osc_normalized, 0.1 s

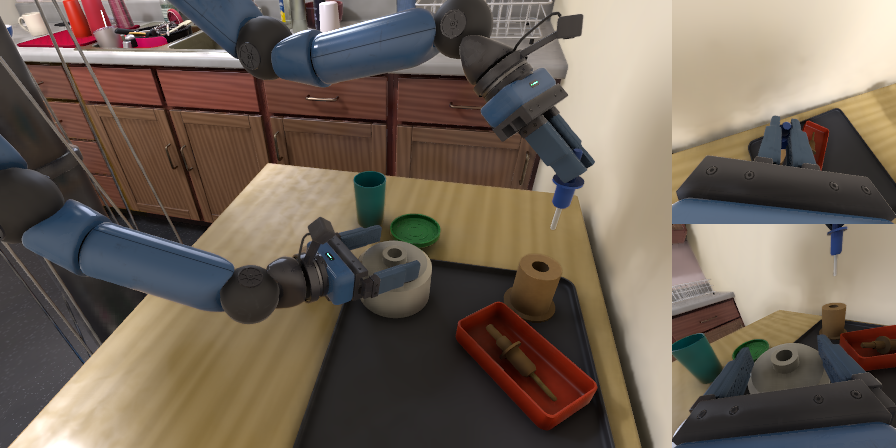R 647 90 98, 55 83 -14, 83 -55 0, 90. L 853 162 253, 75 -25 -62, -32 -95 0, 14. Base. Camera 820 -355 512, -41 69 -60, 88 47 -6

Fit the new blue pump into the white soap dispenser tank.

[-0.002, 0.006, -0.013, 0.000, 0.000, 0.000, -0.91, -0.090, -0.026, -0.025, 0.000, 0.000, -0.014, 0.85, 0.000, 0.000, 0.000]
